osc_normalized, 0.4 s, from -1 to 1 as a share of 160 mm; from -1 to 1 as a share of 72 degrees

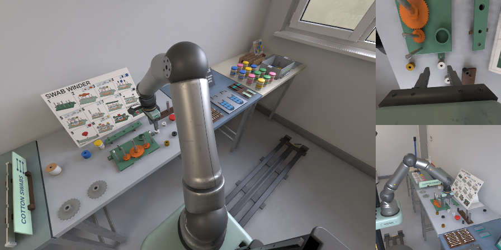R 538 -111 79, 0 0 -100, 100 0 0, 44. Base. Camera -6 99 674, 53 -43 -73, -64 -77 0

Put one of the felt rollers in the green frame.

[0.042, -0.073, -0.147, 0.000, 0.000, 0.000, 0.20, 0.000, 0.000, 0.000]
